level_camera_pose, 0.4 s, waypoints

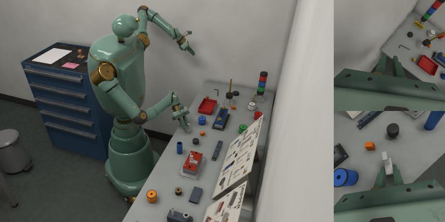R 81 1128 1364, 39 75 -54, -80 -1 -59, 19. L 165 880 1943, 65 76 2, 5 -1 -100, 19. Base. Camera 1157, -2 59 81, 100 4 0
R520782591539575446420499441019 L541720736565576502505499400019 B500500500

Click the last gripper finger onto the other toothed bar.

R520764589542575448424499436000
